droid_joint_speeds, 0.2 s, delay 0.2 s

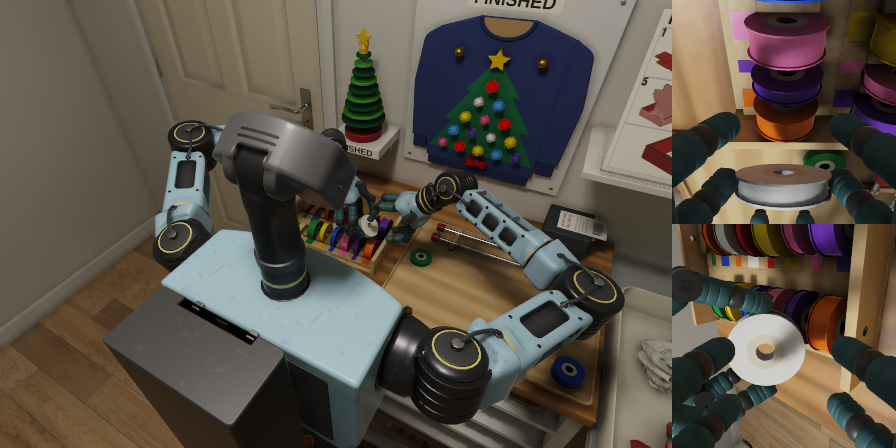R joints 81 36 -79 101 -74 59 -32, 465 34 146, -1 69 -73, 1 -73 -69, 52, tips 19 -34 131, 19 34 131, -19 34 131, -19 -33 131. L joints 107 46 -106 106 -69 67 57, 464 98 120, 1 -33 -94, 100 3 0, 48, tips 19 32 131, 19 -32 131, -19 -35 132, -19 35 131. Torso joints 635. Base. Camera -216 -259 802, 63 40 -66, 51 -86 -4

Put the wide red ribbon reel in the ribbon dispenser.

[0.09, 0.48, -0.04, 0.19, -0.04, 0.44, -0.16, 0.50, 0.000, 0.000, 0.000, 0.000, 0.000, 0.000, 0.000, 0.000, 0.000, 0.000, 0.000, 0.000, 0.16, 0.30, -0.12, 0.06, -0.19, 0.43, -0.18, 0.57, 0.000, 0.000, 0.000, 0.000, 0.000, 0.000, 0.000, 0.006, -0.001, 0.000, -0.006, -0.001, 0.000, 0.000, 0.000, 0.00]
